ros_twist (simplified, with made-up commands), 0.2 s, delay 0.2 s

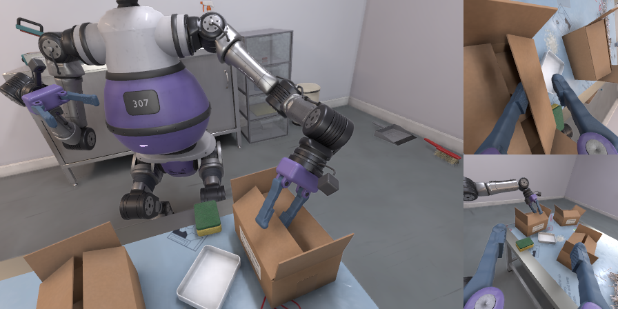R 381 -83 324, 46 87 -18, 87 -48 -8, 100. L 616 364 140, 40 -56 -72, 23 -71 67, 36. Camera 932 305 498, -85 -2 -53, 3 100 -8

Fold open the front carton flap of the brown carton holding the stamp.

right_twist: {linear: {x: 0.000, y: 0.000, z: 0.000}, angular: {x: 0.00, y: 0.00, z: 0.00}}
right_gripper: {position: 0.100}
left_twist: {linear: {x: 0.000, y: 0.000, z: 0.000}, angular: {x: 0.00, y: 0.00, z: 0.00}}
left_gripper: {position: 0.007}
